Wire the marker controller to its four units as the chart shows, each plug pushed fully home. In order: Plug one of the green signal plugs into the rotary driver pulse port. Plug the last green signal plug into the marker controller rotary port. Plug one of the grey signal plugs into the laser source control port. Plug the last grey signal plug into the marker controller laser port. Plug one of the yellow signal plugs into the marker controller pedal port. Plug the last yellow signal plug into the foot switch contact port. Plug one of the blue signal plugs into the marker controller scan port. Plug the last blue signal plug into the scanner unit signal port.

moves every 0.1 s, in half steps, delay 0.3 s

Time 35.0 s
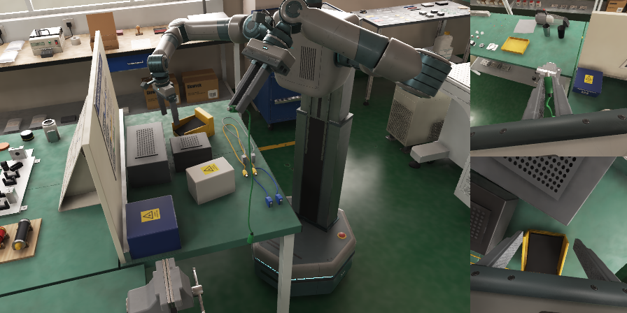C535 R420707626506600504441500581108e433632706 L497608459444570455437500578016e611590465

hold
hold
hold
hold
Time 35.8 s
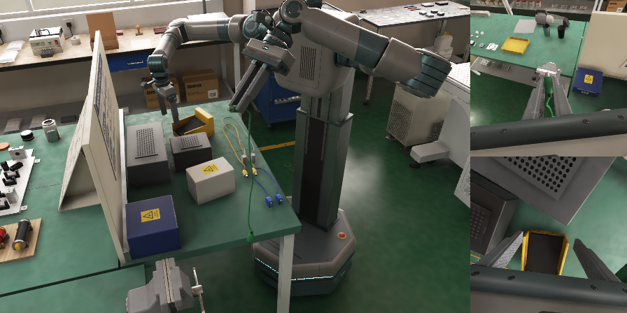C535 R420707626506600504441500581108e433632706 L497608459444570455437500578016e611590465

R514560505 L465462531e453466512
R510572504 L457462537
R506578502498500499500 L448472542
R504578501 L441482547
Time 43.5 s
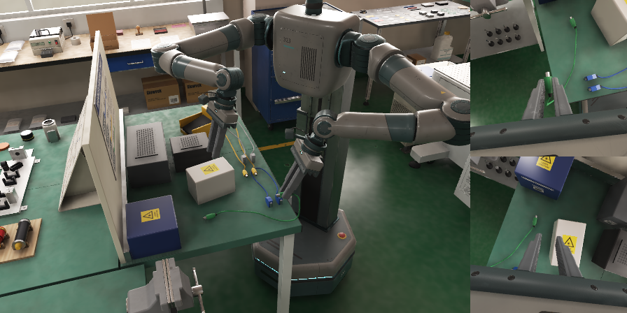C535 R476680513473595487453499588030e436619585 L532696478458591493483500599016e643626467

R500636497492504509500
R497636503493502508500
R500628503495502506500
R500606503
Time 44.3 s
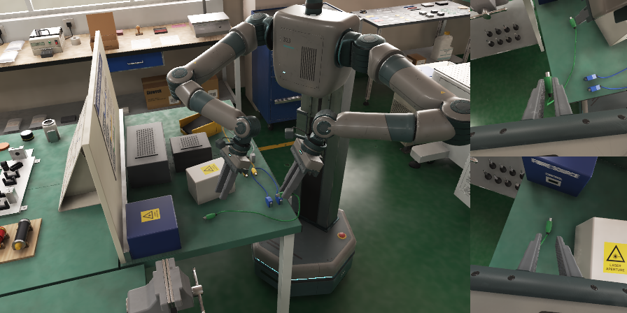C535 R480715502463591483457500590030e448642576 L532696478458591493483500599016e643626467

hold
hold
hold
hold
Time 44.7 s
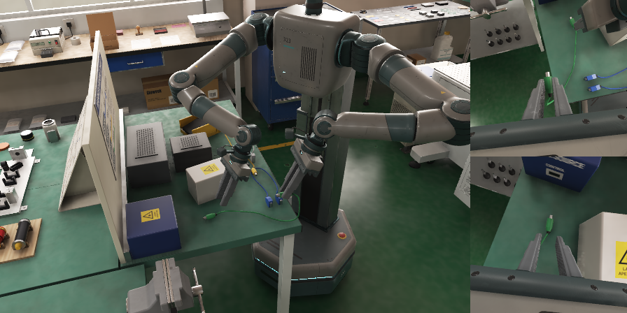C535 R480723502462591482457500590030e449644576 L532696478458591493483500599016e643626467

R497498503
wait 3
R484508497500502500500
R470518489500504500500
R453532480500506500500
R447540478499506502500
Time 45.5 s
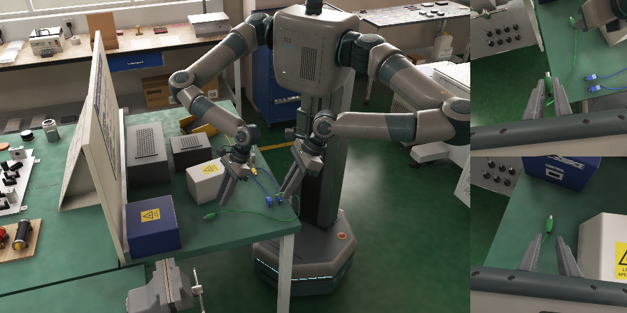C535 R479723502462591482457500590030e449644576 L532696478458591493483500599016e643626467

R455546482
R468546488
R484544497
R493536499
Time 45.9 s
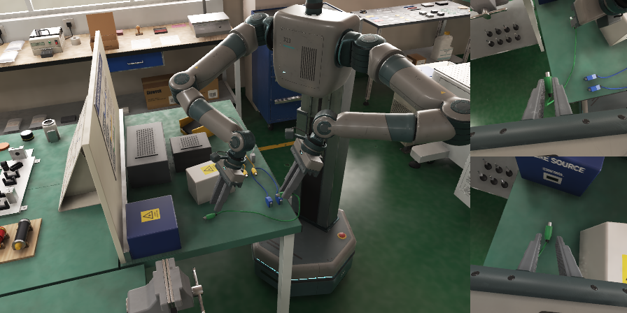C535 R473727499461591483459500591030e449646577 L532696478458591493483500599016e643626467

R499522502
hold
hold
hold
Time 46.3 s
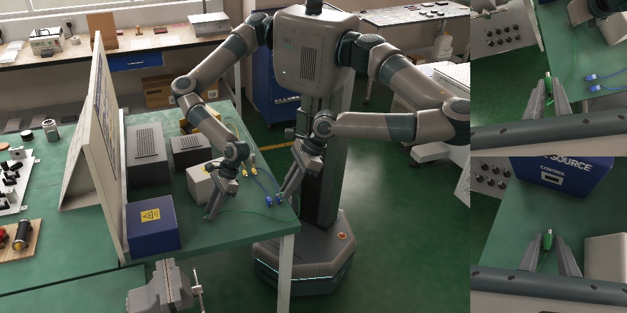C535 R469734497461590483460500592030e450650577 L532696478458591493483500599016e643626467

R500498503498502499470
hold
hold
hold
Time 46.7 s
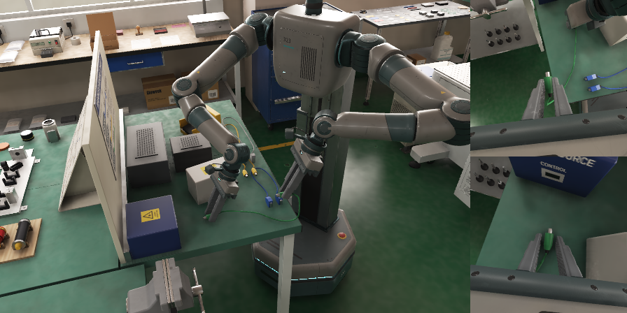C535 R469736497461590483460500592030e451651577 L532696478458591493483500599016e643626467

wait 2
R496476507 L495484506
R492452509 L491470511500498500500
R485416514500500500500 L485454514e480478493
R480392517 L481444518e475474492
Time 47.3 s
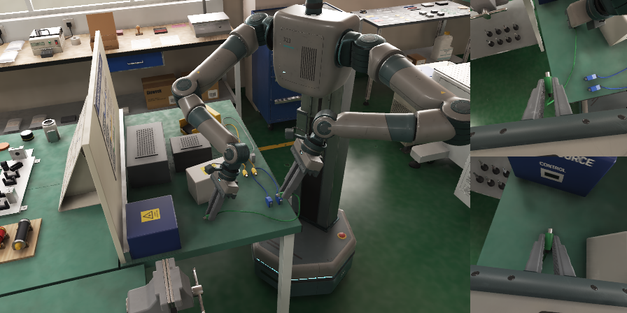C535 R469736497461590483461501592016e450651577 L532696478458591493483500599016e643626467

R477372520 L480434520e474468490
R476366521e465416509 L476426524500498500500
R477366523 L468426531
R476362521500502500500 L461430538500496500500
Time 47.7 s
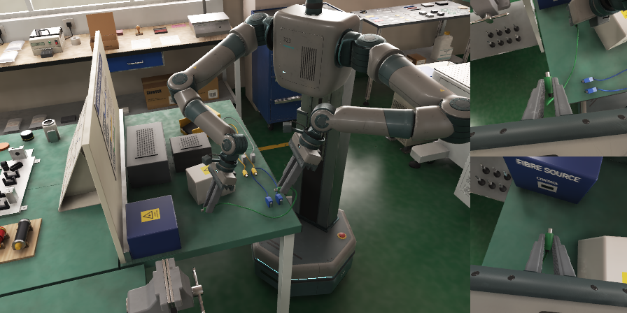C535 R467725499461590482461501592016e446645579 L530690479458591493482500598016e641623466

R475362523 L454440547
R472364526 L451452553498496499500
R464372535503502500500 L446462559500496500500
R452382549503504500500 L443472565500494500500
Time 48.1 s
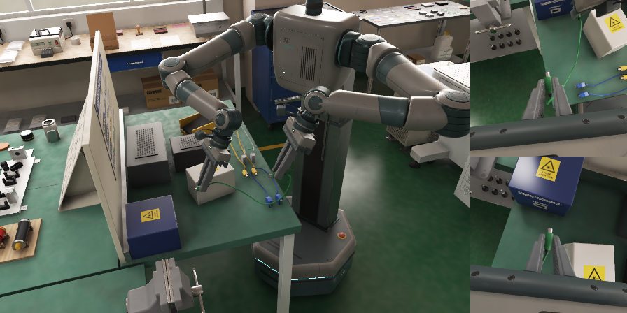C535 R463703502461590482461501592016e440631582 L525678484458591492481500598016e634617464

R435404565 L441484568500494500500e402488494
R422428580500504500500 L439490569500494500500e394488500
R411456592500506500500 L439494569500494500500e397490503
R406476601 L439496569e393494510
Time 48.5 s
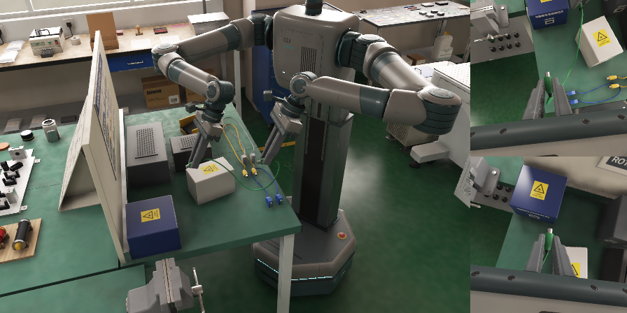C535 R458682507461590483462501592016e434619587 L516671492459591491478500598016e621614462

R405484603500506500500 L439496569500496500500
R405490603500506500500e456492621 L439498569500494500500
R405490603501506498500e464492617 L444496568
R406492601501506498500 L446496565499494502500
